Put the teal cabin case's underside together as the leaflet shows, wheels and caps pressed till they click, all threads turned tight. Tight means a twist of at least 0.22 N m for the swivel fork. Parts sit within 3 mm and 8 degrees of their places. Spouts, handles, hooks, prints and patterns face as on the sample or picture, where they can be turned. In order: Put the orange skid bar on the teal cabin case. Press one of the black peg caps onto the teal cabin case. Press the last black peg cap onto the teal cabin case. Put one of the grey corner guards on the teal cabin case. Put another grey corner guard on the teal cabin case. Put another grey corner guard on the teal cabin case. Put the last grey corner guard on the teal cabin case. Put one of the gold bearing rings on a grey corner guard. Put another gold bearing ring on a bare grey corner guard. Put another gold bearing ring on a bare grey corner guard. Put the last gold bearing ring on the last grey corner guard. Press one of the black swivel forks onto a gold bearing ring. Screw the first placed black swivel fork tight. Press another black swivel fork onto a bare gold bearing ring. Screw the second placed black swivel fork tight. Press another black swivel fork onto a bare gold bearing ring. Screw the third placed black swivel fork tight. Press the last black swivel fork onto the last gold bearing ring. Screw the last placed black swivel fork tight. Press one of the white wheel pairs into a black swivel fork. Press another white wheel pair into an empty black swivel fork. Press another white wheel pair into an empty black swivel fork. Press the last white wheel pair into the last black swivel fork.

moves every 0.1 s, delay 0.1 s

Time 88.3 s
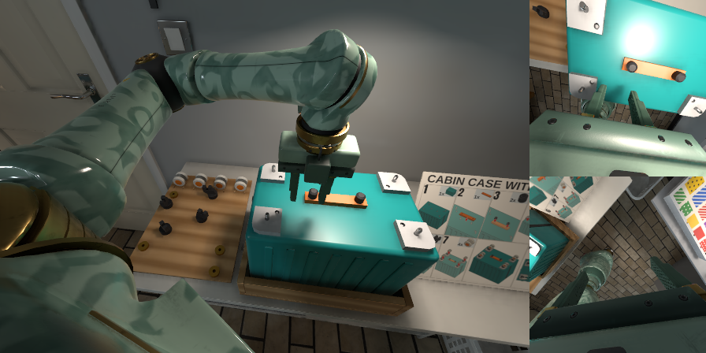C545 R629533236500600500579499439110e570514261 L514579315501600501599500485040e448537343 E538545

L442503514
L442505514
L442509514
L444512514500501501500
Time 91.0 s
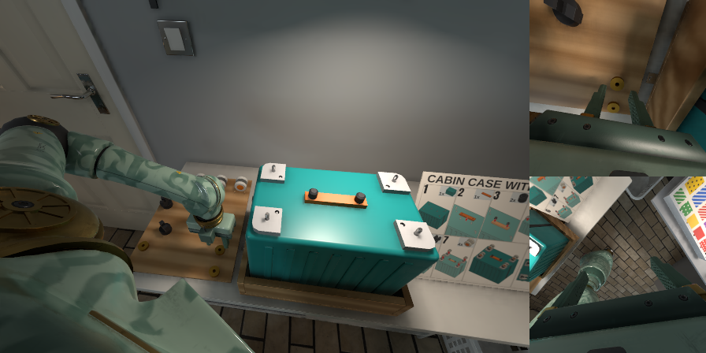C545 R629533236501600499579499439110e570514261 L465645324498600500598502482040e403556325 E538545

L500519500
L500511500e504503503
hold
L500500500
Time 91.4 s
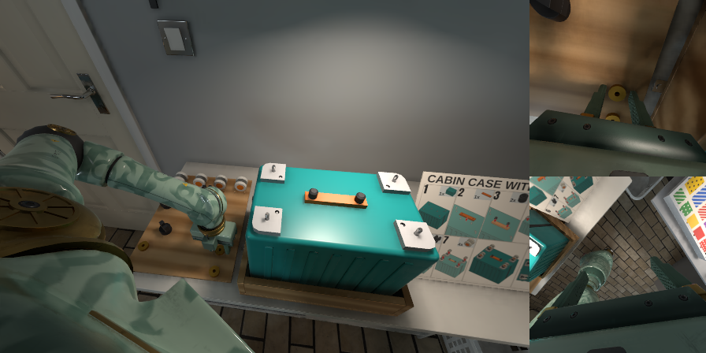C545 R628533235501600500579499439110e570513261 L465654324498600500598502481040e405559326 E538545

hold
L500500499500500500460
hold
hold
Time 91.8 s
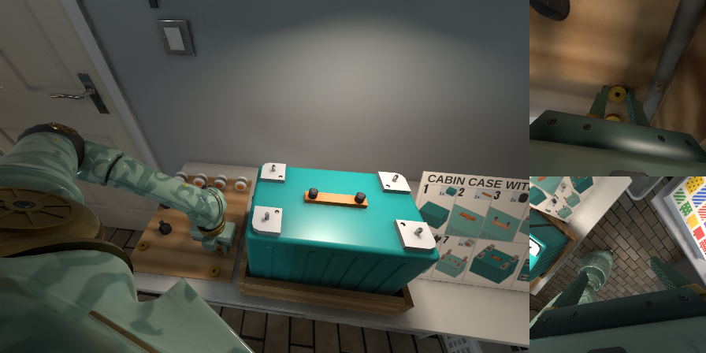C545 R628533235501600500579499439110e570513260 L465654324499600500598501481028e405559326 E538545

hold
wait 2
L500492500
L500483500
L500469500500498500500
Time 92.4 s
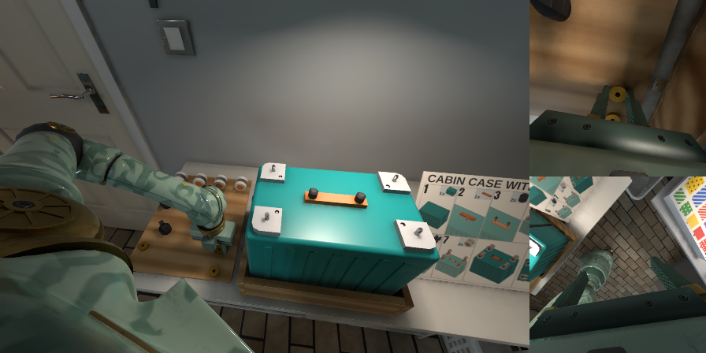C545 R628533235501600499579499439110e570513260 L465651324499600500598501482028e404557325 E538545

L501457500500497500500
L503448501500496500500
L504445501500496500500
L506444501500496500500
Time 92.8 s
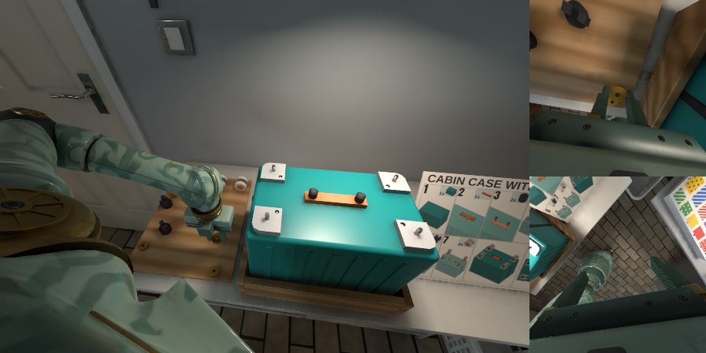C545 R628533235501600499579499439110e570513260 L466631324499600501599501487028e399549323 E538545

L507444501500496500500
L508444500499496500500
L510444498499496500500
L513445496499496501500
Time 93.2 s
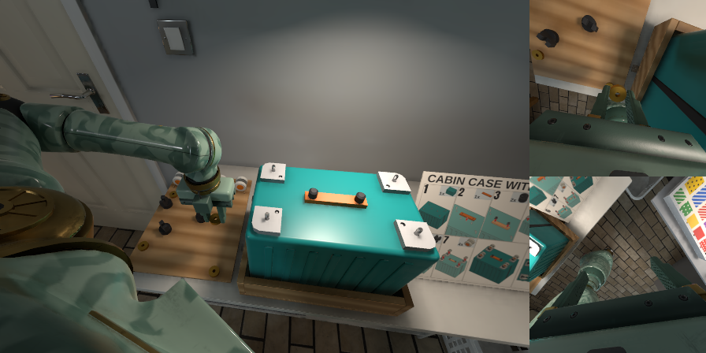C545 R628533235501600499579499439110e570513261 L470608325500600500600500493028e398544323 E538545

L517447495500495501500
L524451493500495500500
L532457491500494500500e538493528
L541465489499494500500e551489531
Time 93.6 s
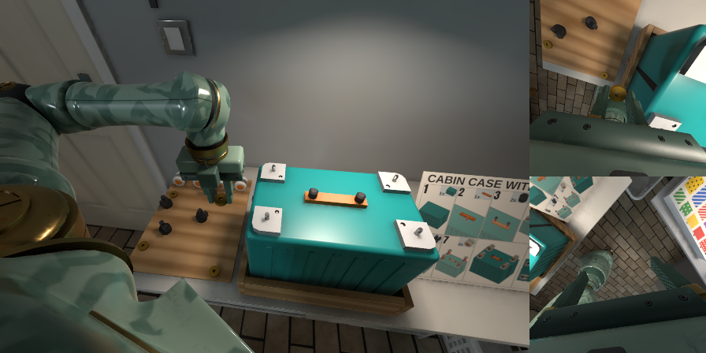C545 R628533235501600499579499439110e570513260 L480587322500600501600500500028e409542331 E538545

L547473488499494500500
L551481486500494500500
L553487486500493500500
L554491486500493499500
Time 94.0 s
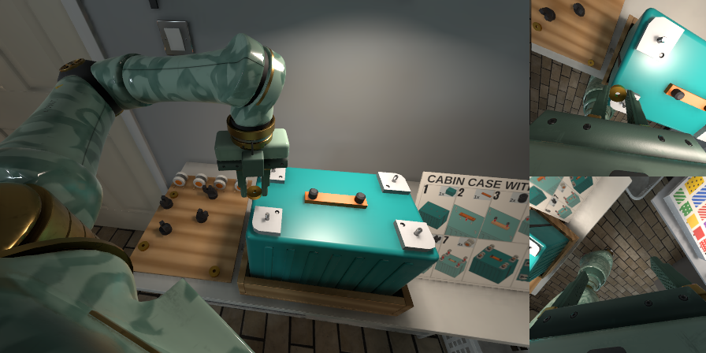C545 R629533236501600499579499439110e570514261 L500579317499600501600501510028e434537342 E538545

L555494486500494499500
L555496486500494499500
L554496487500494499500
L555495487500495499500
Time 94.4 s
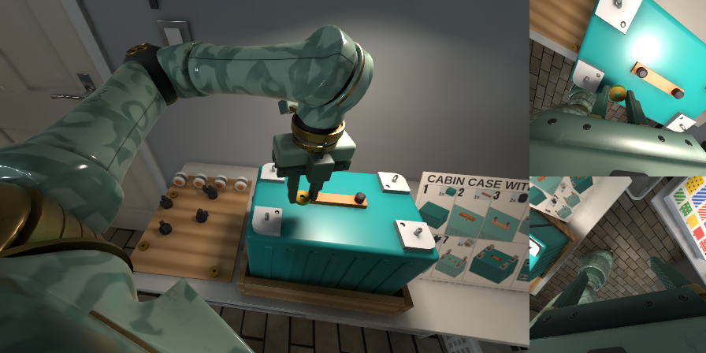C545 R629533236501600499579499439110e570514261 L520577312499600501598501517028e453534343 E538545

L555496487500495499500e555496489
L554495487500494499500e552499486
L555494487500494498500
L555493487500495498500
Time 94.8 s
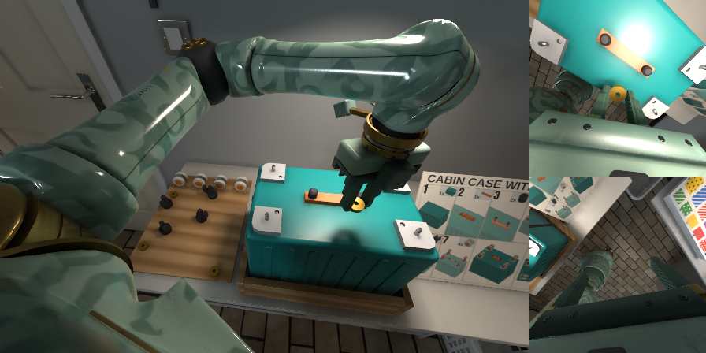C545 R628533235501600499579499439110e570513260 L545575306498600501596501526028e482530337 E538545

L553493488500495499500
L548493489500495499500
L541494491500496499500
L528496494
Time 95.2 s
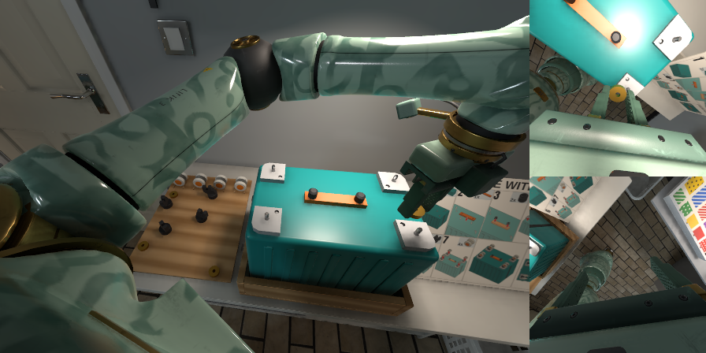C545 R628533236501600499579499439110e570513261 L565572301498600501595502533028e499528326 E538545

L516498497500498498500
hold
hold
hold
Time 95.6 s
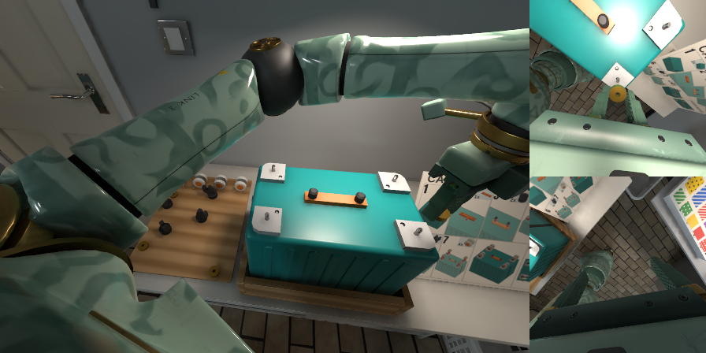C545 R628533236501600499579499439110e570513261 L569572301500600501594500534028e502528324 E538545

hold
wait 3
L500505500
L500512500
L500521500
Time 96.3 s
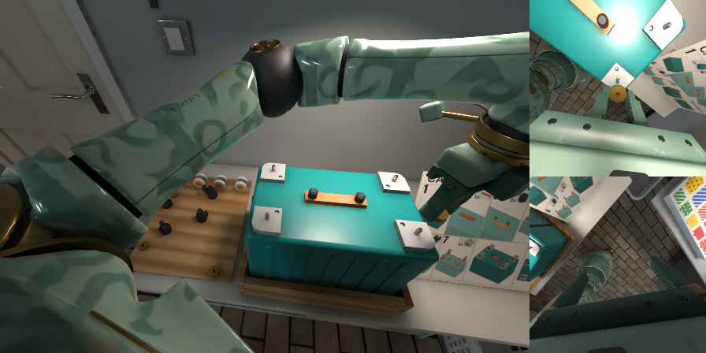C545 R628533235501600500579499439110e570513261 L569574301500600501594500534028e502529324 E538545

L500526499
L499522499
L499516500
L499512500
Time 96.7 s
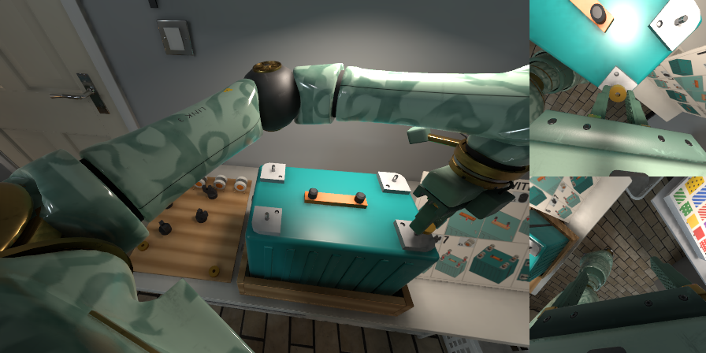C545 R628533235500600500579499439110e570513260 L569584301500600501594500534028e501536325 E538545

L500511499
L500509499
L500507499
L499504500
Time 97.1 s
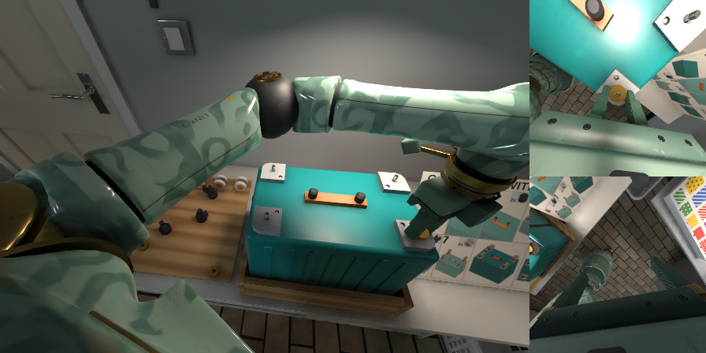C545 R628533235500600500579499439110e570513261 L569588301500600500594500534028e501539325 E538545

hold
hold
hold
L500500500500500500514
hold
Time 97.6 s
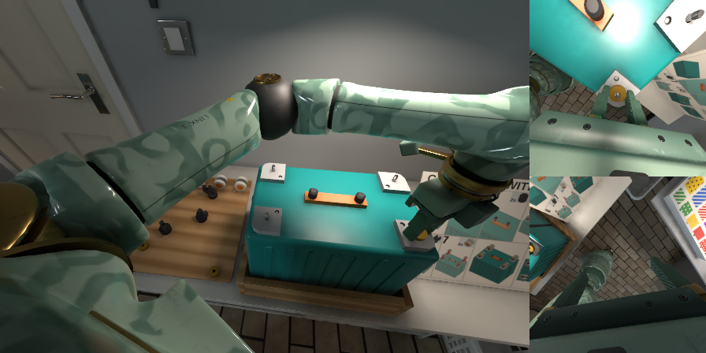C545 R628533236500600500579499439110e570513261 L569588301500600500594500534028e501539325 E538545

hold
hold
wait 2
L499492499
L497484500
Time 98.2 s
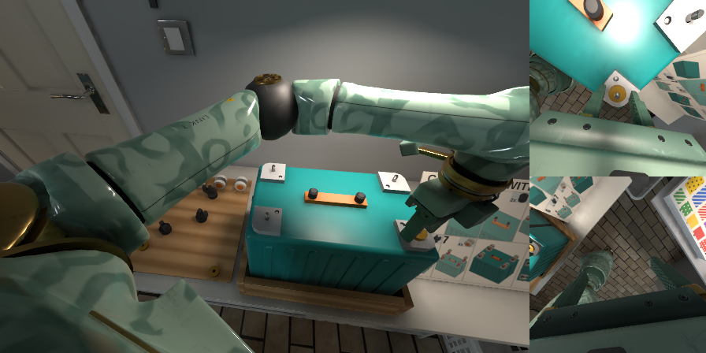C545 R628533235500600499579499439110e570513260 L569587301500600500594500534042e501538325 E538545

L485477503500503500500
L469477507500507500497e477489517
L455484512500509500500
L447493513500509500500
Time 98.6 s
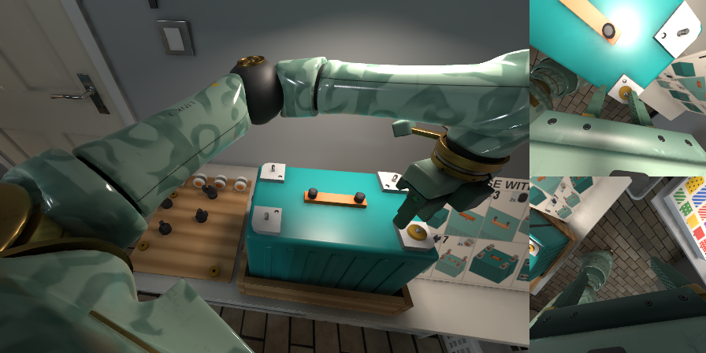C545 R628533236500600500579499439110e570513261 L558579304501600501596499527039e492534332 E538545

L444499513500509501500
L443501513500509501500
L443502513500509501500
L443501513500508501500
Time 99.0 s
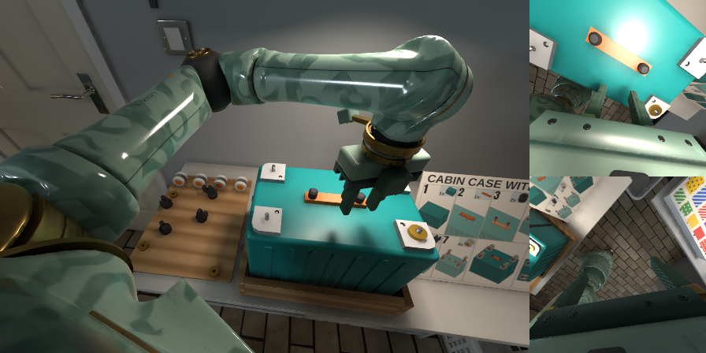C545 R628533236500600500579499439110e570513261 L539579308501600501599499516039e477534339 E538545

L442501512499508501500e445507509
L442500512500507501500e443507505
L443500512500507501500
L443501512500507501500
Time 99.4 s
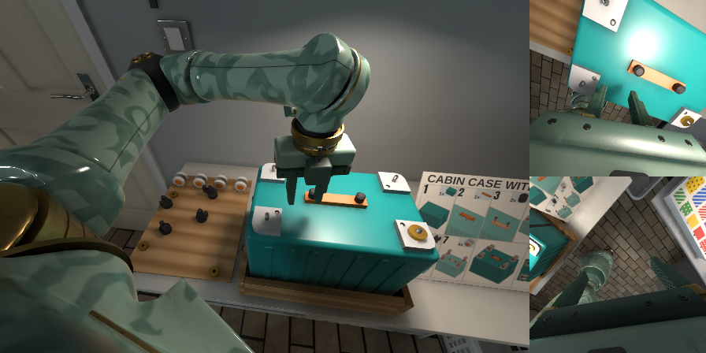C545 R629533236500600500579499439110e570513261 L512579314501600501600499504039e447537343 E538545

L442503512500508501500
L443506512500508501500
L444511513500508502500
L447518513500508502500
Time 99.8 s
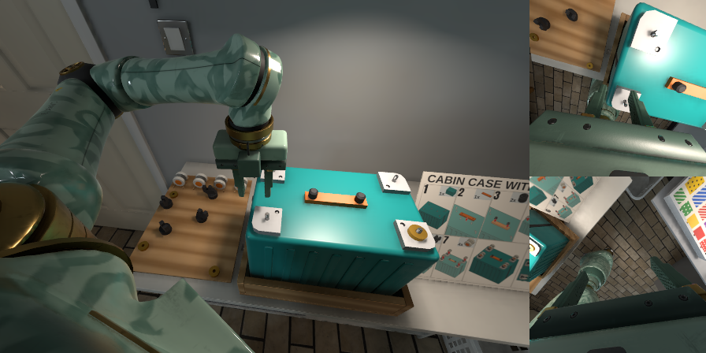C545 R629533236500600500579499439110e570513261 L489582320501600500600499492039e420540337 E538545

L454529512500508501500
L461539511500508501500
L470547507500509501500
L479551503501509500500
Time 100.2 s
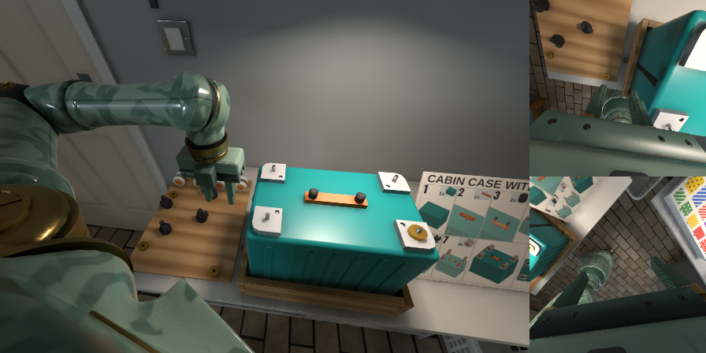C545 R629533236500600500579499439110e570513261 L473597324499600500598501481039e401543325 E538545

L485554497501509500500
L489553490501509500500
L491553483500509500500
L492550478500509500500
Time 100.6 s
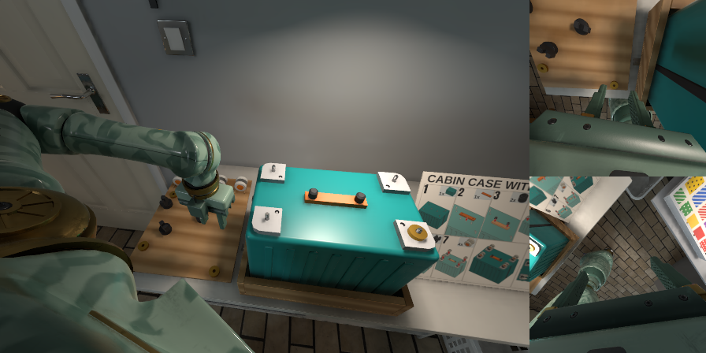C545 R629533236500600500579499439110e570513261 L468617321499600500595501469039e398545322 E538545

L493545477500508500500
L495537480501507499500
L497526487501505499500
L498515493500503500500
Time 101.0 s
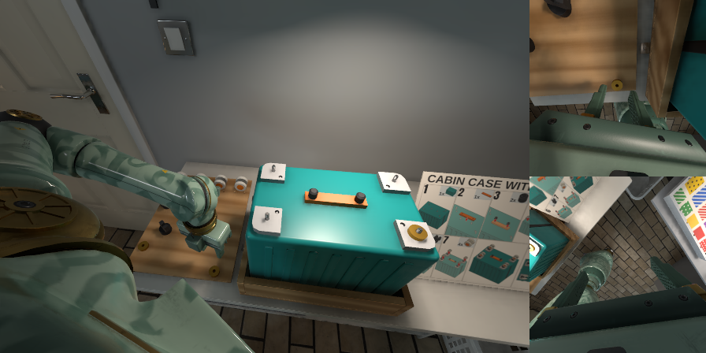C545 R629533236501600500579499439110e570513261 L465635313499600500591501458039e399551323 E538545

L499506498
hold
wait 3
L499502494
L497506489
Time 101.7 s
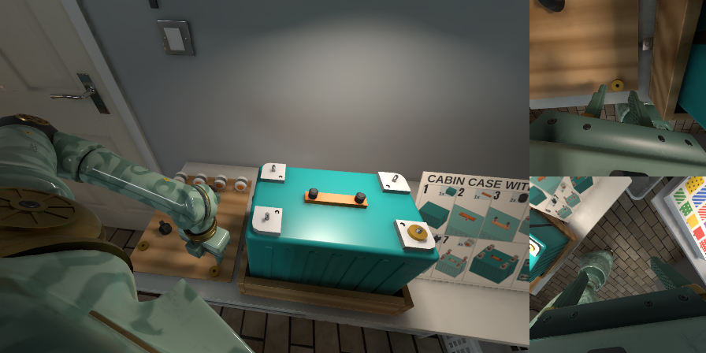C545 R629533236501600499579499439110e570513261 L465637312499600500590501457039e400553323 E538545

L497516490
L499526495
L499532498
L500530499
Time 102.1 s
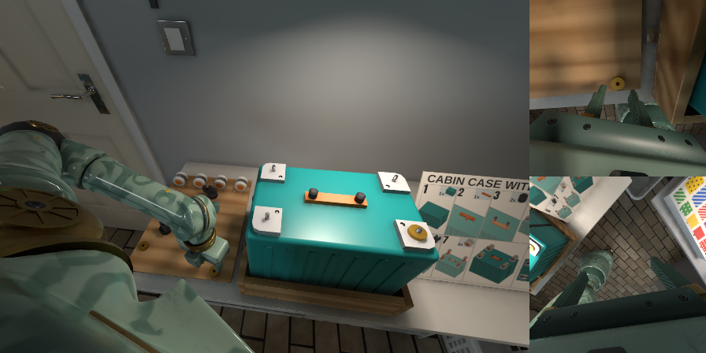C545 R629533236501600500579499439110e570513261 L464646308499600500590501457039e402559323 E538545

L500522499
L500512499
L500505500
hold
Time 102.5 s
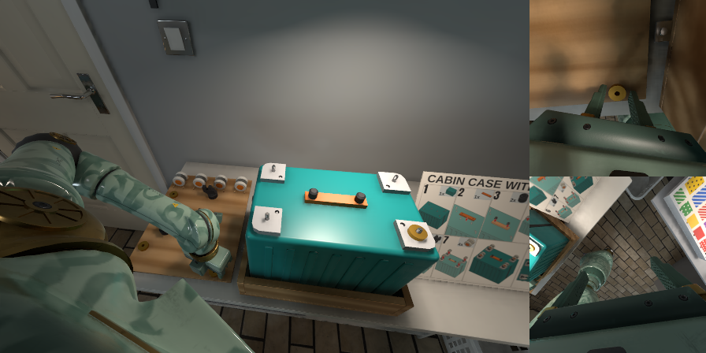C545 R629533236501600500579499439110e570513261 L464654308499600500590501457039e403562323 E538545

L500499500
L500499499500500500461
hold
hold
